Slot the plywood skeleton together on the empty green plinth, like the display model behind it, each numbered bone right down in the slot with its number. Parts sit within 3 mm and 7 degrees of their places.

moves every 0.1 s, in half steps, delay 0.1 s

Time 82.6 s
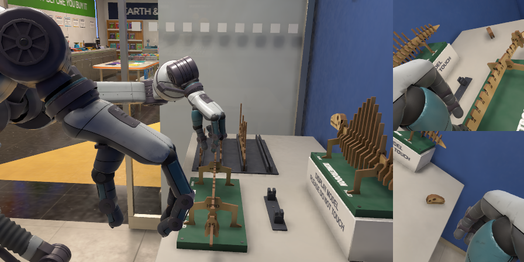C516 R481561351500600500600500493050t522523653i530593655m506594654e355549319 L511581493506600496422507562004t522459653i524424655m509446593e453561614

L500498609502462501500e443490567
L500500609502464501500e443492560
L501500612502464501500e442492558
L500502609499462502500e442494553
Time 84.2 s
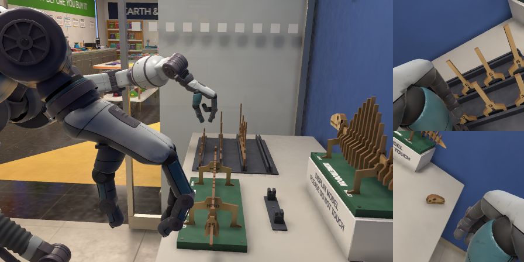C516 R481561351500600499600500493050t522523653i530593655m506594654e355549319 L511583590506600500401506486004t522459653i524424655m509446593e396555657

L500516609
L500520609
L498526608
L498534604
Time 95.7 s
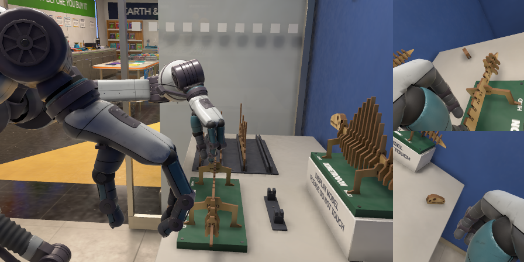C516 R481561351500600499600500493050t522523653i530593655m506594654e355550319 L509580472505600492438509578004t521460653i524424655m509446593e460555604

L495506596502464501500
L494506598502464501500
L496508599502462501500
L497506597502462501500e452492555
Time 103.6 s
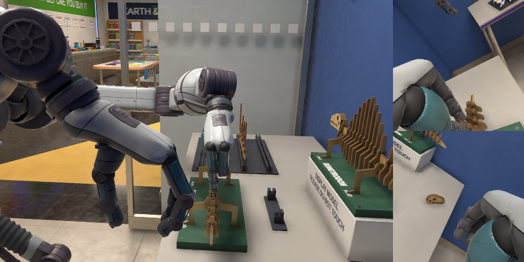C516 R481561351500600499600500493050t522523653i530593655m506594654e355549319 L512582428500600491490509599000t522454653i525433655m509444579e475561561

L500516500
L500518500
L500516500
L500514500
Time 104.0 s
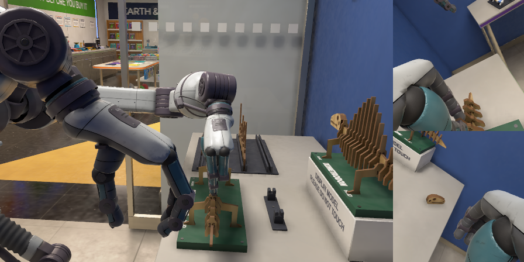C516 R481561351500600499600500493050t522523653i530593655m506594654e355549319 L512585428500600491489509599000t522454653i525433655m509444579e475562561

L500512500
hold
hold
hold
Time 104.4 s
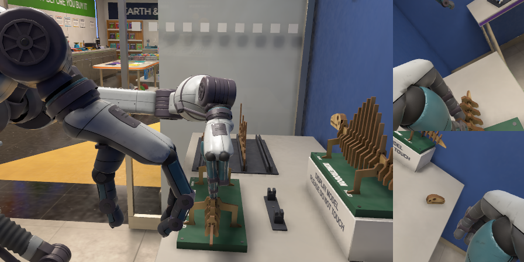C516 R481561351500600499600500493050t522523653i530593655m506594654e355549319 L512588428500600491489509599000t522454653i525433655m509444579e474564561

Lt501496499i501505499
L499500502t500499500i500501500
Lt500501500i500499500
hold
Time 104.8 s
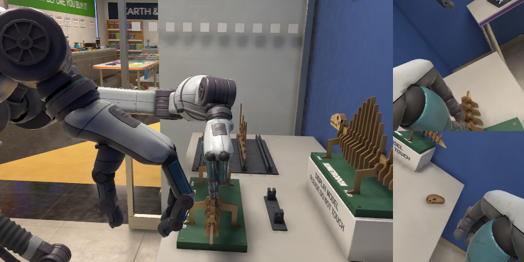C516 R481561351500600499600500493050t522523653i530593655m506594654e355549319 L512587428500600491489509599000t521454653i525432656m509444579e474564562

L502500501t500501500
L501500503t500501500i500499500
L500498504t500505499i499495499m500500501
L500496504t500506500i499492499m500501506
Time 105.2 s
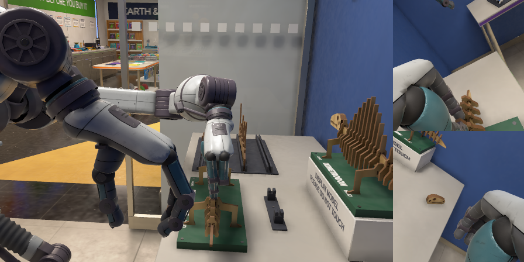C516 R481561351500600499600500493050t522523653i530593655m506594654e355549319 L512587429500600491489509599000t521456653i524431656m509444579e474564562

L501494503t500505500i499494499m500503506
L500492500t500501500m500500506
L500478500t500499500m500500503e501482498
L499464506m500500503e500472504
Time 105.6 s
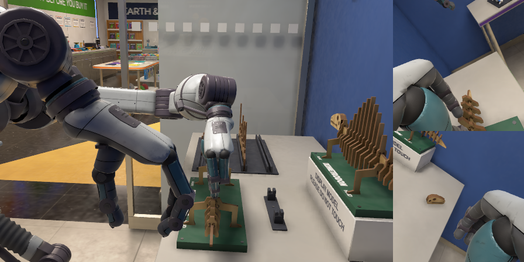C516 R481561351500600499600500493050t522523653i530593655m506594654e355549319 L512586429500600491489509599005t521461653i524424654m509446585e474563562

L499464528500498500500i500501500m500500503
L498476554500494500500
L499486582500486500500m500500503
L499492602500478500500m499500503e475494603
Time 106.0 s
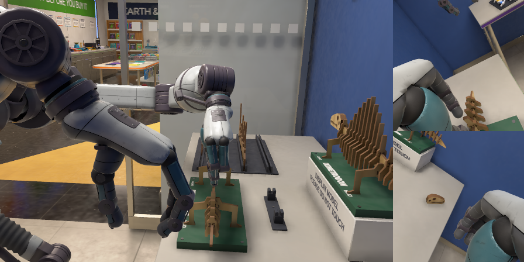C516 R481561351500600500600500493050t522523653i530593655m506594654e355548319 L511580435501600491487509599004t521460653i524424655m509446588e474559567

L498496610500470500500
L496498609501466503500m500500503
L496500609501464503500
L496504609502464501500e452492599
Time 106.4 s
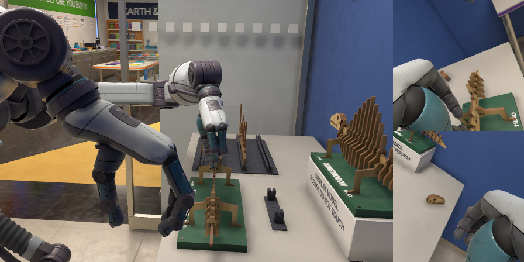C516 R481561351500600499600500493050t522523653i530593655m506594654e355549319 L511579458503600491467509594004t521460653i524425655m508446591e467559590

L496504609502464501500e449488596
L498504610501464503500e446492590
L498504608501466503500e443496584
L498502608502466501500e441494579
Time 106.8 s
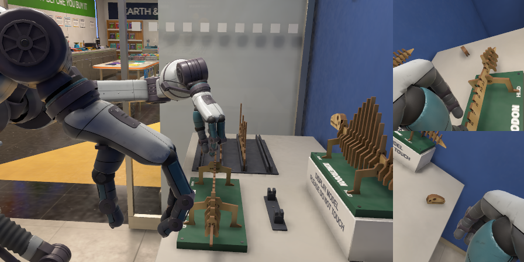C516 R481561351500600500600500493050t522523653i530593655m506594654e355549319 L510580482504600493443508581004t521460653i524425655m509446593e456558611

L497506608502464501500e439496576
L497506608502464501500e436494572
L496506609502464501500e433494569
L496506609502464501500e433494563
